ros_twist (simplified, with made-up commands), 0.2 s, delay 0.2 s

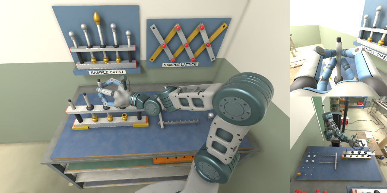R 499 324 290, 48 87 -7, 60 -39 -70, 20, tips 0 -19 157, 20 0 157, 0 20 157, -19 0 156. Base. Head -4 43. Camera 23 158 683, 73 -5 -68, -6 -100 0

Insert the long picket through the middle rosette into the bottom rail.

twist: {linear: {x: -0.003, y: -0.001, z: -0.008}, angular: {x: 0.00, y: 0.00, z: 0.00}}
gripper: {position: 0.005}
thumb: {thumb_x: 0.000, thumb_y: 0.000, thumb_z: 0.000}
index: {index_x: 0.000, index_y: 0.000, index_z: 0.000}
middle: {middle_x: 0.000, middle_y: 0.005, middle_z: 0.000}
ring: {ring_x: 0.000, ring_y: 0.000, ring_z: 0.000}
cmd_vel: {linear: {x: 0.000, y: 0.000}, angular: {z: 0.00}}
head: {pan: 0.00, tilt: 0.00}
